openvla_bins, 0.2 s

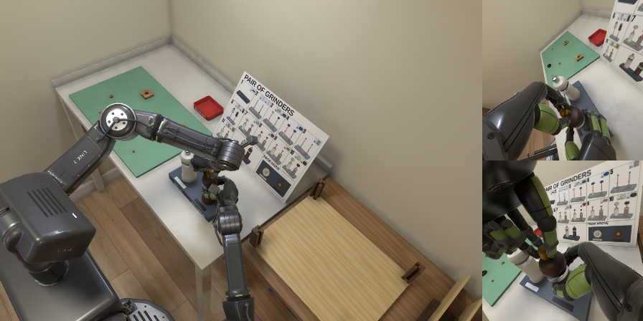R -100 88 1214, -66 -8 74, 65 -56 52, 41, tips 15 17 125, 24 73 126, 6 73 124, -10 43 56, -22 42 51. L -100 37 1157, -7 61 79, 67 61 -42, 12, tips 15 -32 124, 24 -58 126, 6 -59 125, -10 -42 57, -22 -41 51. Base. Camera 1113, 7 -63 -78

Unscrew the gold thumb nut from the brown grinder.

128 128 128 128 128 128 71 128 128 128 128 128 128 128 128 128 128 128 128 128 128 128 128 128 127 131 104 99 0 128 128 128 128 128 128 128 128 128 128 128 128 128 128 128 128 128 128
